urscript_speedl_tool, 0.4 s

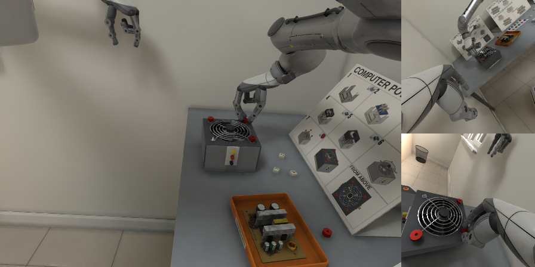R 160 327 678, -2 100 0, -85 -2 53, 9, tips 16 38 134, 25 64 135, 6 62 134, -11 44 63. L -225 166 831, 0 100 0, -100 0 9, 31, tips 13 -18 134, 16 -84 136, 7 -47 80, -11 -43 71. Base. Camera 438, 3 50 86, 100 -7 0

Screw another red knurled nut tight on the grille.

speedl(in_tool([0.001, 0.002, 0.001, 0.00, -0.05, 1.59]), a=5) # right
rq_move(255) # right
set_thumb([0.000, 0.000, 0.000]) # right
set_index([0.001, -0.003, 0.000]) # right
set_middle([0.002, -0.001, 0.001]) # right
set_ring([0.000, 0.000, 0.000]) # right
speedl(in_tool([0.001, 0.000, 0.000, 0.00, 0.00, 0.00]), a=5) # left
rq_move(178) # left
set_thumb([0.000, 0.000, 0.000]) # left
set_index([0.000, 0.000, 0.000]) # left
set_middle([0.000, 0.000, 0.000]) # left
set_ring([0.000, 0.000, 0.000]) # left
set_base([0.000, 0.000, 0.000])
